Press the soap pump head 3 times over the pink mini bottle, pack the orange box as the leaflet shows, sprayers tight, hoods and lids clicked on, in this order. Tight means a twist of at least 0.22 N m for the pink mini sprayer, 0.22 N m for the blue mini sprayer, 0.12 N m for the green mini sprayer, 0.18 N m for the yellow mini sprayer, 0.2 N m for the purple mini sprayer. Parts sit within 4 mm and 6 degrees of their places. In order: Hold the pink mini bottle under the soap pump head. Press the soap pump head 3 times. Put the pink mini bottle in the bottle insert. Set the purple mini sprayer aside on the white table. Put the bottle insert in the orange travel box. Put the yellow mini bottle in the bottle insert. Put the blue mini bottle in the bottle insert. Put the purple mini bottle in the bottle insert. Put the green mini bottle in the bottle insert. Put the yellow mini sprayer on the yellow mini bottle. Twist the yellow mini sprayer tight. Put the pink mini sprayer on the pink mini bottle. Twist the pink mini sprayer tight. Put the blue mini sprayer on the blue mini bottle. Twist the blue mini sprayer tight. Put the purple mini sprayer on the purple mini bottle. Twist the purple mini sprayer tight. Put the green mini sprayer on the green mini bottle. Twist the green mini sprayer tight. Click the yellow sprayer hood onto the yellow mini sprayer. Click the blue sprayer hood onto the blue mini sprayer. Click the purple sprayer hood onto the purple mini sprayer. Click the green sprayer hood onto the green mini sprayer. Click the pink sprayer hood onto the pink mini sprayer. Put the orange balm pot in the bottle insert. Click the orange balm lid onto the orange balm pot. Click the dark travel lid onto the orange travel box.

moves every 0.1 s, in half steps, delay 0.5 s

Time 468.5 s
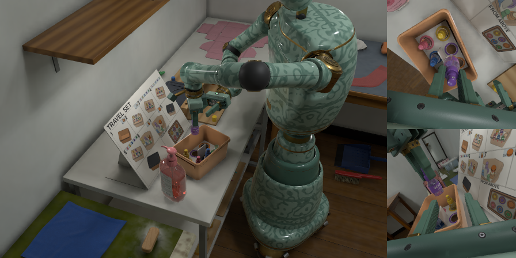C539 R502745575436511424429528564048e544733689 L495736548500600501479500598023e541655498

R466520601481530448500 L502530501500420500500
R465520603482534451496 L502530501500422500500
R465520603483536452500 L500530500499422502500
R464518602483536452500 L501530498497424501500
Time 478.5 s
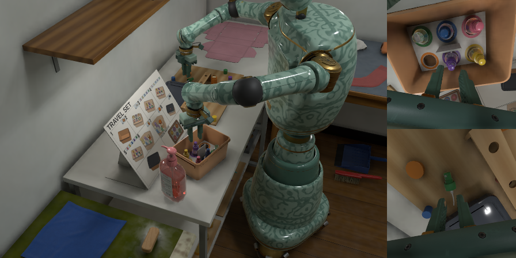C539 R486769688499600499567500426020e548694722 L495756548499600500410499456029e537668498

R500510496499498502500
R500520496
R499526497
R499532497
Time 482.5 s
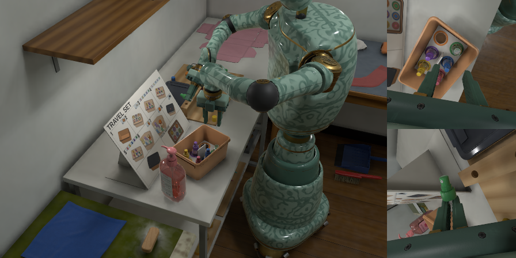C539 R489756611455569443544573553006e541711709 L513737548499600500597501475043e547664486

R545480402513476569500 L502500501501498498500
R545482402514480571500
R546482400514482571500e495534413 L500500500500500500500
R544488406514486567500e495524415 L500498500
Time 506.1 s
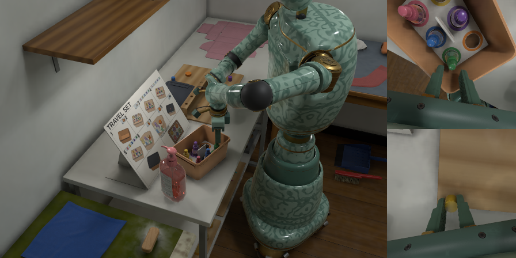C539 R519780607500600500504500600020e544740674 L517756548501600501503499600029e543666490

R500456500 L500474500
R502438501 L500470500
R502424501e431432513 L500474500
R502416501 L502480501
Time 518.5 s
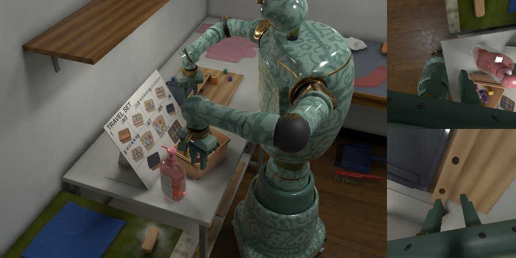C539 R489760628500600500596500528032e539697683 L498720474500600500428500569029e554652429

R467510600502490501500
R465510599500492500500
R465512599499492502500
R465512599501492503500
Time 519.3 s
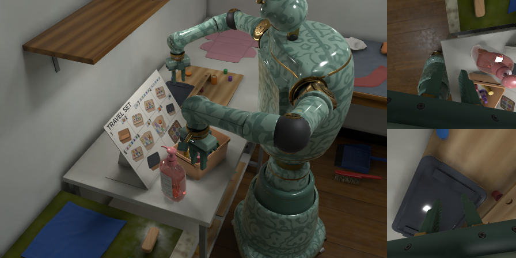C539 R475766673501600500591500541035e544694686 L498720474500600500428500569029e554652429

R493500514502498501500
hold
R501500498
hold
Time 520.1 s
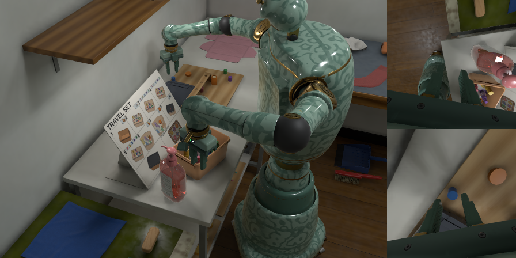C539 R468768694500600500588500547035e538698682 L498720474500600500428500569029e554652429

R501500498
hold
hold
hold
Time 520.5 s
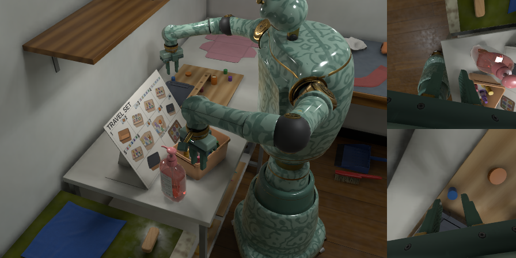C539 R468768694500600500589500547035e538698682 L498720474500600500428500569029e554652429

R500504500
R503510499
R504518500
R504524500
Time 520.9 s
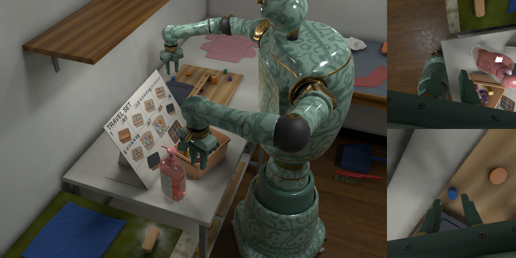C539 R468769694500600500589500547035e538698682 L498720474500600500428500569029e554652429

R503530499
R500532500
R501528498
R502520501
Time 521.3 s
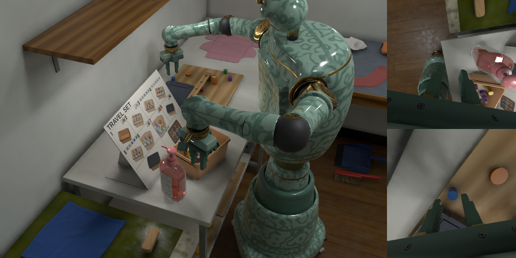C539 R468770694500600500588500547035e538699682 L498720474500600500428500569029e554652429

R502512501
R500506500
hold
hold
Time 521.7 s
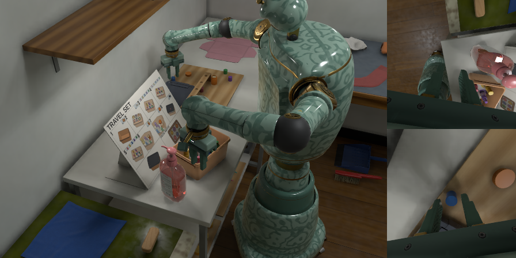C539 R469777693500600500588500547035e537702680 L498720474500600500428500569029e554652429

R501498498500500500465
hold
hold
hold
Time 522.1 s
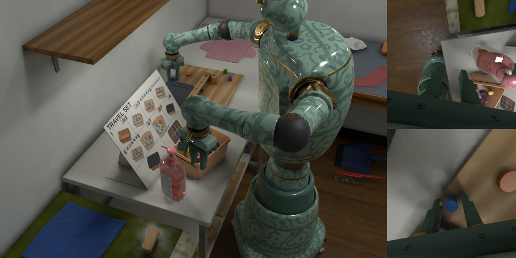C539 R469780694500600500588500547035e537703680 L498720474500600500428500569029e554652429

hold
hold
R502490501
R502476501
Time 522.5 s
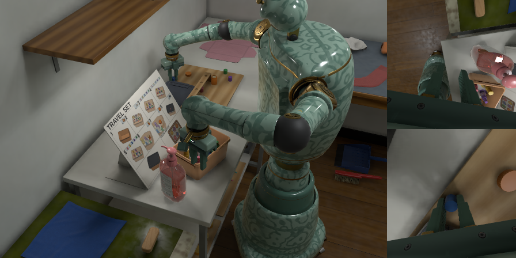C539 R469779693500600500588500547020e537703680 L498720474500600500428500569029e554652429

R500456500
R501442498
R504436487
R510438471
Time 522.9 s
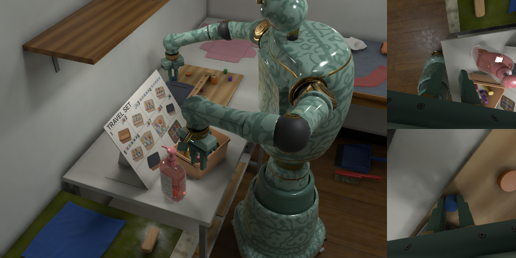C539 R469779693500600500588500547020e537703680 L498720474500600500428500569029e554652429

R516452450
R520468427
R526482410
R528490400
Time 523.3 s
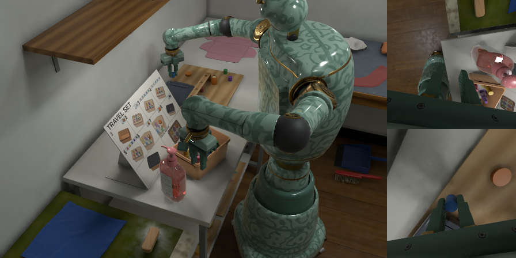C539 R469771693500600500588500547020e539699682 L498720474500600500428500569029e554652429

R529494399
R528494396
R528494396
R528494396
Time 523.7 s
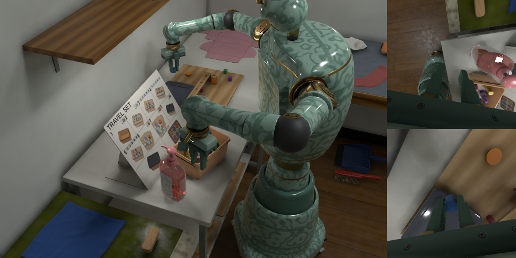C539 R471760683499600501589500546020e543693686 L498720474500600500428500569029e554652429

R528494396
R528492396
R528492398
R528494398
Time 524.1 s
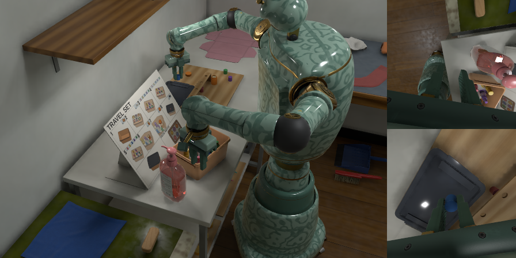C539 R477758661499600501589500546020e545692686 L498720474500600500428500569029e554652429

R527494400
R527492400
R528492398
R528492398499498497500
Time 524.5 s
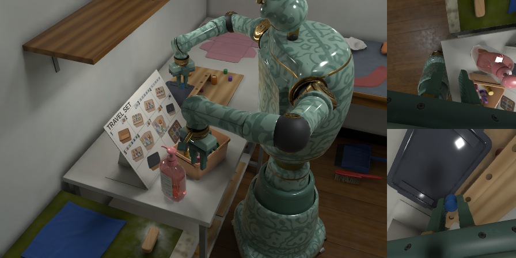C539 R483757636499600500589500546020e538697682 L498720474500600500428500569029e554652429

R529492399
R527492400500500500500
R527492400
R527492400
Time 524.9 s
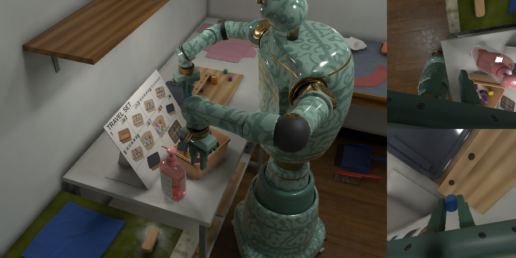C539 R489755614499600500589500546020e527703673 L498720474500600500428500569029e554652429

R527492400
R527492400
R528492400e463504406
R528492400498500499500
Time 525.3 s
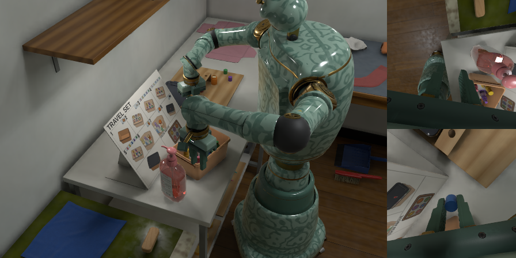C539 R494754594500600501588500547020e517706662 L498720474500600500428500569029e554652429

R527492400
R526492401
R524492409e493498410
R522492424e499502424
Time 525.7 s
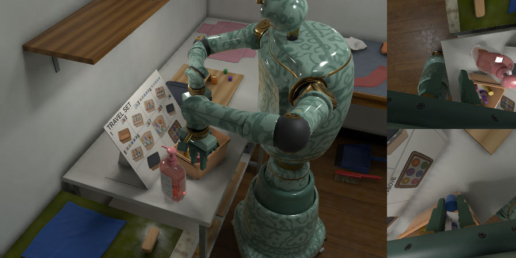C539 R499752572500600501588500547020e506706643 L498720474500600500428500569029e554652429

R516494445
R509498467
R504498487
R502498496
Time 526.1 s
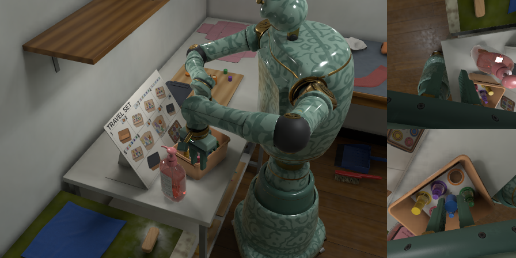C539 R505751550500600501588500547020e500705621 L498721474500600500428500569029e554652429

hold
hold
R502508501
R501518503
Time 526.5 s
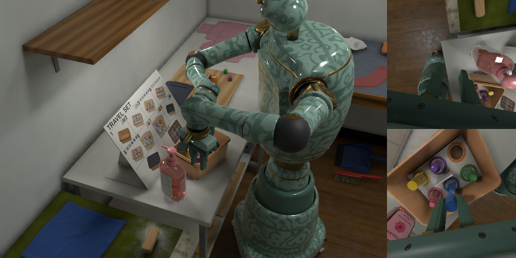C539 R508750537500600501588500547020e499705608 L498721474500600500428500569029e554652429

R501528503
R502536501
R500540500498500499500
R500538500
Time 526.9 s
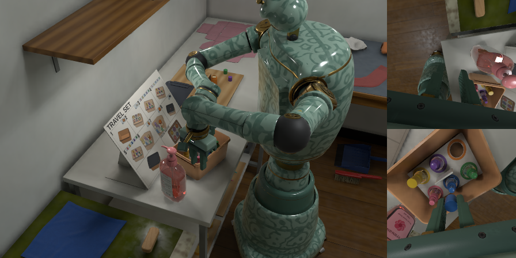C539 R508750536500600500588500547020e499705608 L498720474500600500428500569029e554652429

R502534501500500500500
R502530501e515528501
R502526501
R500520500
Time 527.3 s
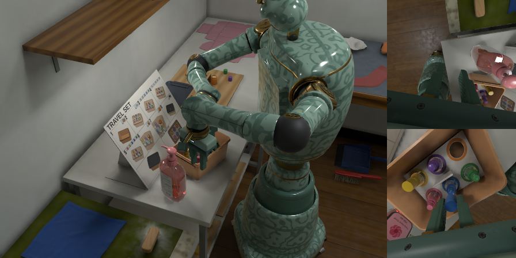C539 R509756537500600500588500547020e501709609 L498720474500600500428500569029e554652429

R500514500
R502516501
hold
hold
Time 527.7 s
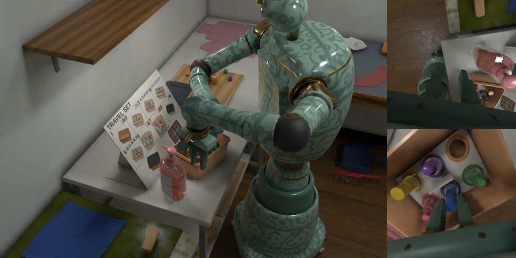C539 R509763537501600500588499547020e504716609 L498720474500600500428500569029e554652429

hold
hold
hold
hold
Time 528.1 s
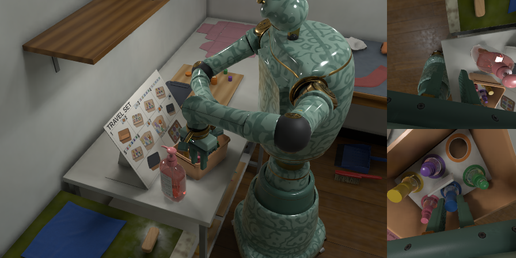C539 R509765537500600500588500547020e505717609 L498720474500600500428500569029e554652429

R500514500
R502512501
R502506501
R502500501
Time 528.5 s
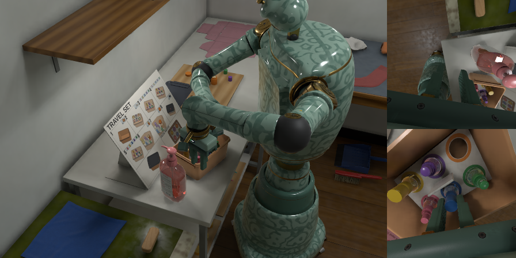C539 R509765537500600500588500547020e505717609 L498720474500600500428500569029e554652429

R502494501
R502488501
R500488500
R500492500
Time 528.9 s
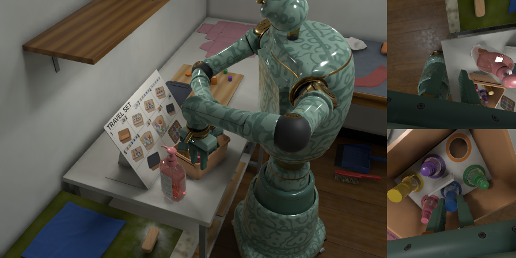C539 R509765537500600500588500547020e505717609 L498720474500600500428500569029e554652429

hold
hold
R502498501
hold
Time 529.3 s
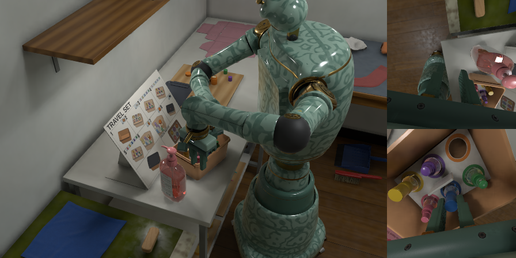C539 R509763537500600500588500547020e504716609 L498720474500600500428500569029e554652429

hold
hold
R500502500
R500504500
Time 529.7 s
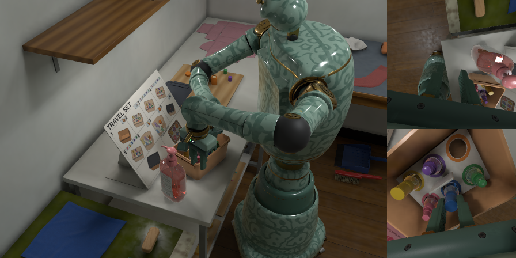C539 R509763537501600500588500547020e504715609 L498720474500600500428500569029e554652429

R500506500
R502508501
R502508501
hold
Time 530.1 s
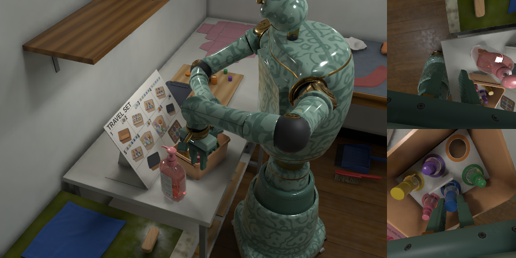C539 R509763537500600500588500547020e504715609 L498720474500600500428500569029e554652429

R500502500
R500502500500500500514
R500500500500500500509
hold
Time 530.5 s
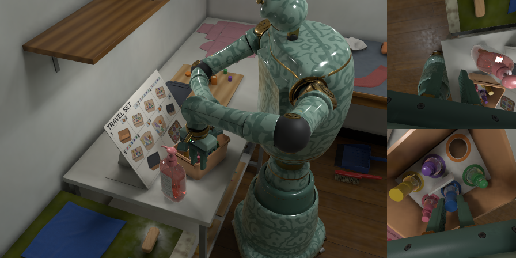C539 R509764537501600500588499547020e505716609 L498720474500600500428500569029e554652429

hold
hold
R502500501
R502498501
